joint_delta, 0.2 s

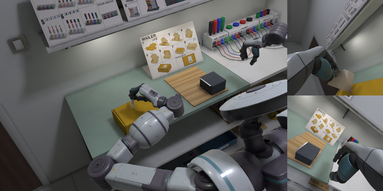R joints 128 88 -74 115 77 -70 30, 669 -503 1019, 8 -1 -100, 100 -2 9, 40, tips 22 28 153, 30 89 154, 6 89 154. L joints 102 39 -71 126 -22 -113 75, 776 180 994, 69 44 -58, -49 -31 -82, 0, tips 21 -52 152, 30 -65 154, 6 -65 153. Torso joints 284. Base. Camera -221 532 1879, 71 -29 -64, -46 -88 -11

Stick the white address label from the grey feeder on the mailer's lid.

R498488502499494496510499t499500500m500500500 L498508506495504514503500t505488496i499511496m500501500 B495494500
